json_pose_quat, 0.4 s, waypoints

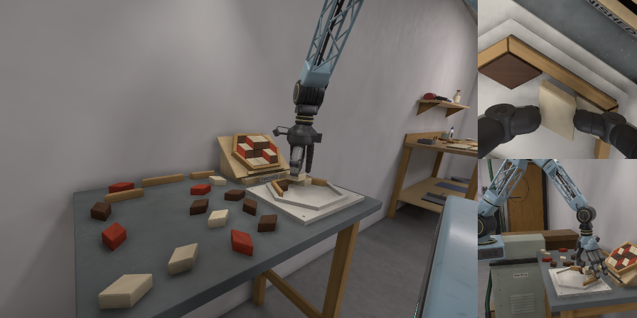R 562 -345 67, 1 0 -100, 36 -93 0, 30, tips 0 -28 158, 30 96 176, 0 26 160, -30 96 176. Base. Camera 183 343 295, 68 -69 -24, -70 -71 7
{"arm": {"position": [0.562, -0.345, 0.067], "rotation": [0.001, -0.983, -0.186, -0.006], "gripper": 0.030, "thumb": [0.000, -0.028, 0.158], "index": [0.030, 0.096, 0.176], "middle": [0.000, 0.026, 0.160], "ring": [-0.030, 0.096, 0.176]}, "base": [0.000, 0.000, 0.000]}

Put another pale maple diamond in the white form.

{"arm": {"position": [0.564, -0.346, 0.047], "gripper": 0.016, "thumb": [0.000, -0.026, 0.157], "index": [0.030, 0.104, 0.171], "middle": [0.000, 0.022, 0.159], "ring": [-0.030, 0.103, 0.172]}}
